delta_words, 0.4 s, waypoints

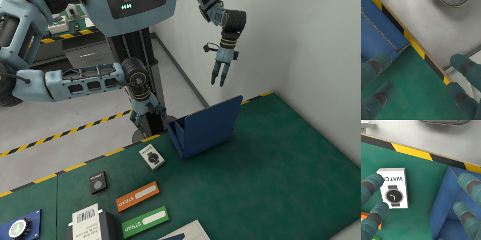R -140 521 401, 2 100 -1, 77 0 63, 78, tips 19 -47 131, 19 47 131, -19 47 131, -19 -47 131. L 145 491 598, -14 96 -23, 33 26 91, 61, tips 19 39 131, 19 -39 131, -19 -39 131, -19 39 131. Base. Camera 659, -4 79 61, 100 5 0

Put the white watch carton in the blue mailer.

R left 34 down 44 near 58 ccw 1 tipleft 1 open 1t500500500m500501500r500500500 L right 1 tipaway 0t500500500i500500500m500501500r500500500 B500500500
